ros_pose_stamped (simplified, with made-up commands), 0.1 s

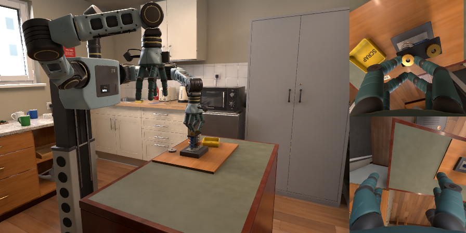R 482 -339 1200, 0 0 -100, 0 100 0, 112, tips 19 -66 131, 19 66 131, -19 66 131, -19 -66 131. L 520 114 987, 0 0 -100, -57 -82 0, 16, tips 19 16 130, 19 -16 131, -19 -5 126, -19 5 126. Base. Camera 737 -995 1253, -27 95 -18, 96 27 -1
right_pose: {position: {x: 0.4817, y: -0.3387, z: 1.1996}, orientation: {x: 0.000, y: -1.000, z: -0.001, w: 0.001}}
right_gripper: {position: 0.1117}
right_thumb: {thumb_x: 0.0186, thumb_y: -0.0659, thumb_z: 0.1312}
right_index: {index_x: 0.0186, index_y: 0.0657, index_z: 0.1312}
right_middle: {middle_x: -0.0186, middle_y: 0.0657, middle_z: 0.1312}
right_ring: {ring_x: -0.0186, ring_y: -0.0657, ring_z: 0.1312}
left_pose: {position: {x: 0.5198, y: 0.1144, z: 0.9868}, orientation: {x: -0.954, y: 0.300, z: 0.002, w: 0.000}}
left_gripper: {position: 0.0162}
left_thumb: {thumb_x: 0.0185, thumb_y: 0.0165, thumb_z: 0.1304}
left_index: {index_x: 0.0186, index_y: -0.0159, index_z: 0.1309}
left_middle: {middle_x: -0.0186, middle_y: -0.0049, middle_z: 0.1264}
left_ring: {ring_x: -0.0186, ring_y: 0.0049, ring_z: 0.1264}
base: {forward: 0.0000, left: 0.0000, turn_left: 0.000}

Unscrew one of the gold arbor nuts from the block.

right_pose: {position: {x: 0.4815, y: -0.3388, z: 1.1996}, orientation: {x: 0.000, y: -1.000, z: -0.001, w: 0.001}}
left_pose: {position: {x: 0.5189, y: 0.1140, z: 0.9872}, orientation: {x: -0.959, y: 0.284, z: 0.003, w: 0.000}}
left_gripper: {position: 0.0005}
left_thumb: {thumb_x: 0.0186, thumb_y: -0.0210, thumb_z: 0.1024}
left_index: {index_x: 0.0186, index_y: 0.0341, index_z: 0.0819}
left_middle: {middle_x: -0.0186, middle_y: 0.0331, middle_z: 0.0874}
left_ring: {ring_x: -0.0186, ring_y: -0.0331, ring_z: 0.0874}
base: {forward: 0.0001, left: -0.0001, turn_left: 0.000}
